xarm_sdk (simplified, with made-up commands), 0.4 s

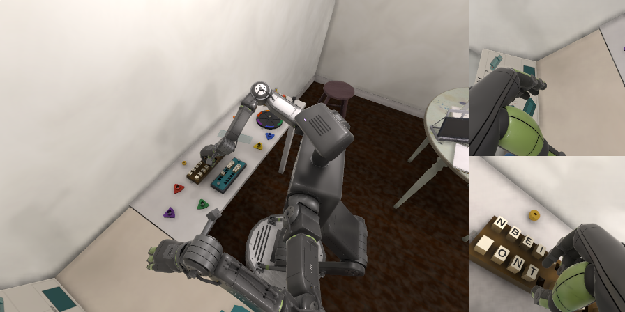R 521 -65 72, 3 -1 -100, 96 -27 3, 16, tips 15 26 124, 15 68 126, 6 44 73, -10 40 66, -21 40 59. L 350 492 380, 0 0 -100, -100 0 0, 96, tips 15 12 123, 21 -106 124, 4 -106 125, -13 -107 122, -28 -104 102. Base. Camera 131 643 1087, 21 -60 -77, -94 -33 0
right.set_servo_cartesian([521.4, -64.6, 71.8, 178.4, 0.0, 74.6])
right.set_gripper_position(138)
right.move_thumb(14.8, 25.6, 124.2)
right.move_index(15.0, 68.4, 125.6)
right.move_middle(6.2, 43.8, 73.0)
right.move_ring(-10.0, 39.8, 65.7)
right.move_little(-21.3, 39.7, 58.7)
left.set_servo_cartesian([349.8, 491.5, 379.6, 180.0, -0.1, -90.0])
left.set_gripper_position(850)
left.move_thumb(15.0, 12.0, 123.1)
left.move_index(21.1, -105.7, 124.2)
left.move_middle(4.0, -106.2, 125.3)
left.move_ring(-12.6, -106.9, 121.5)
left.move_little(-28.2, -104.4, 102.2)
base.move(0.0, 0.0, 0.0)

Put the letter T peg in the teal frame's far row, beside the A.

right.set_servo_cartesian([533.9, -62.6, 62.2, 178.1, -0.2, 74.6])
right.set_gripper_position(136)
right.move_thumb(14.5, 25.6, 124.2)
right.move_index(14.8, 68.1, 125.6)
right.move_middle(6.0, 43.8, 74.4)
right.move_ring(-10.0, 39.7, 66.4)
right.move_little(-21.0, 39.2, 59.4)
left.set_servo_cartesian([349.8, 491.3, 379.7, 180.0, 0.0, -90.0])
base.move(-0.1, 0.0, 0.0)
